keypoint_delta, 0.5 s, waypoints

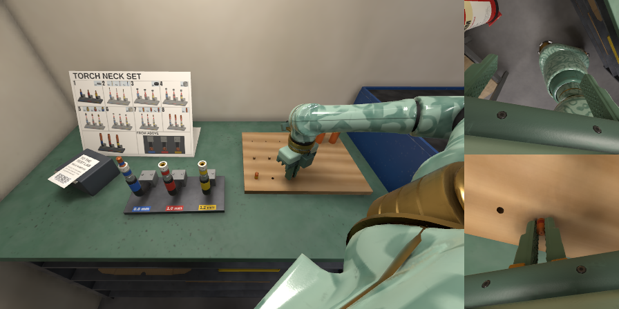R 190 472 397, 2 100 0, 86 -1 50, 11. L -408 212 -47, 0 100 0, 77 0 64, 110. Base. Head -40 44. Camera 511, 0 69 72, 100 0 0

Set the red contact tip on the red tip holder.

R498472499509500506490500495 L500500500 B500500500
